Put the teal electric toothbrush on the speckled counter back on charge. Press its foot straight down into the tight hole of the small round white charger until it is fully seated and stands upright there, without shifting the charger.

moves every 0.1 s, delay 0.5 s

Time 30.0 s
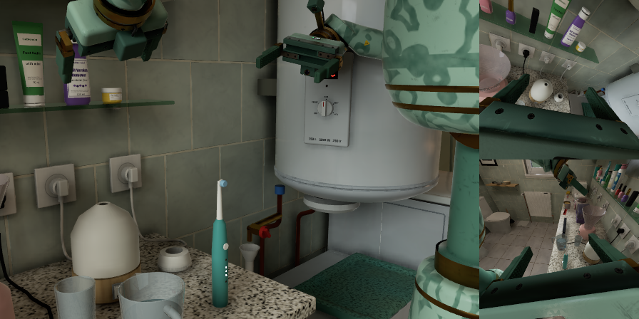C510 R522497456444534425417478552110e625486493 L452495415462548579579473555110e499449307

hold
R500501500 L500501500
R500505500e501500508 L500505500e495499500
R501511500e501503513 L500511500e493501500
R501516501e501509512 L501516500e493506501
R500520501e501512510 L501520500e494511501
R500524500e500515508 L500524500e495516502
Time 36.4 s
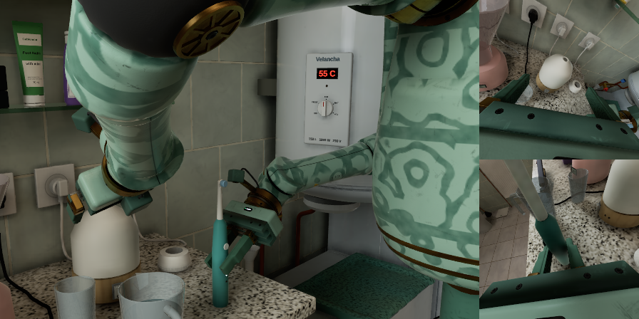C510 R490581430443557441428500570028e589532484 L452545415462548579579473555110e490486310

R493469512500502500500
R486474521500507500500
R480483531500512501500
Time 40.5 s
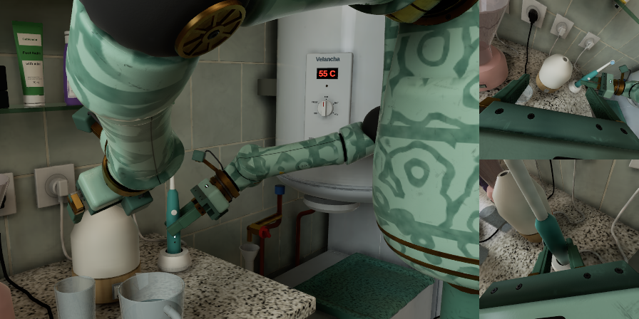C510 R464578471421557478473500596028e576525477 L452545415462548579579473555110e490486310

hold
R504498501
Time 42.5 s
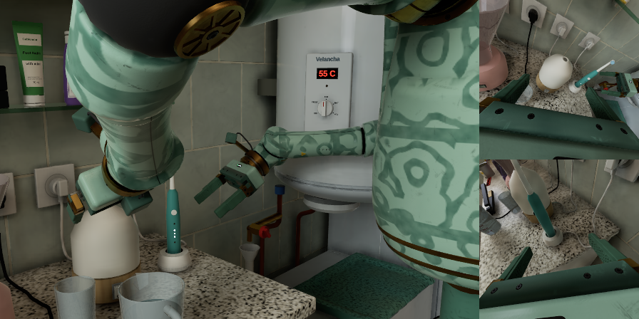C510 R482571488427557464456500590110e593528494 L452545415462548579579473555110e490486310

hold
hold
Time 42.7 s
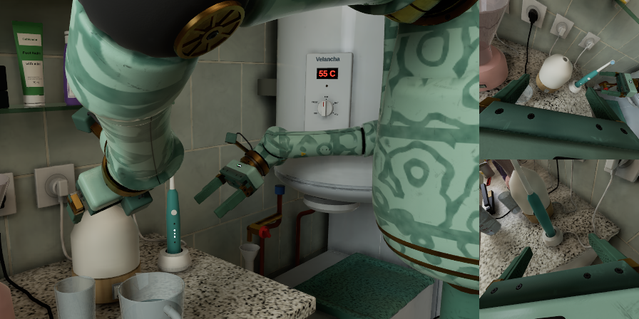C510 R482571488427557464456500590110e593528494 L452545415462548579579473555110e490486310

hold
hold
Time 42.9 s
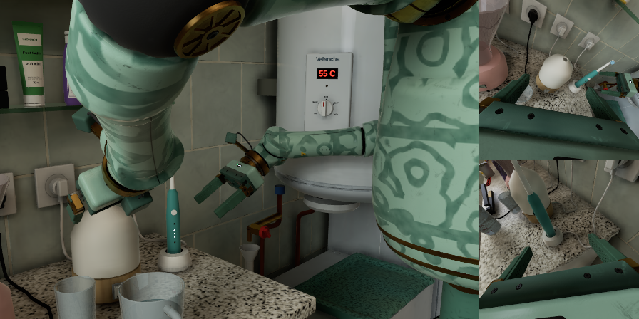C510 R482571488427557464456500590110e593528494 L452545415462548579579473555110e490486310

hold
hold
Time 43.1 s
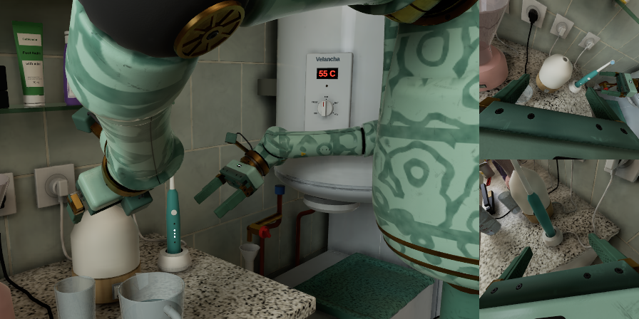C510 R482571488427557464456500590110e593528494 L452545415462548579579473555110e490486310

done
